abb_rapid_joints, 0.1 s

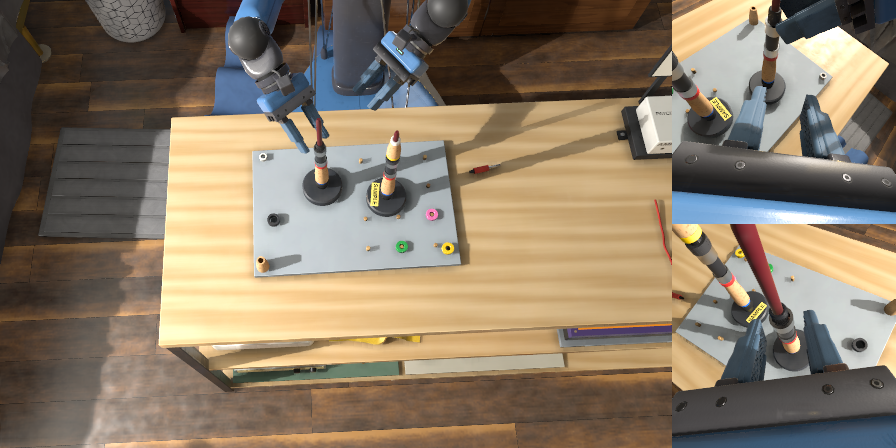R joints 8 -6 121 34 -78 139, 517 -152 205, 61 47 -64, 61 -79 0, 40. L joints -23 -11 126 29 -68 148, 434 -39 221, 46 -68 -57, -83 -56 0, 37. Torso joints 746. Base. Camera 1129 -135 1290, -37 2 -93, 5 100 0
T_ROB_R: MoveAbsJ [7.8,-5.5,121.1,33.9,-78.0,138.7], vmax, fine, tool0;
T_ROB_R: g_MoveTo 39.6;
T_ROB_L: MoveAbsJ [-22.5,-10.8,126.1,28.9,-68.0,147.6], vmax, fine, tool0;
T_ROB_L: g_MoveTo 36.7;
Set_torso [745.7];
Set_base [0.0,0.0,0.0];

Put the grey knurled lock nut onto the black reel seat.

T_ROB_R: MoveAbsJ [13.7,-7.0,121.0,37.1,-79.3,134.1], vmax, fine, tool0;
T_ROB_L: MoveAbsJ [-22.5,-10.8,126.1,28.9,-68.0,147.7], vmax, fine, tool0;
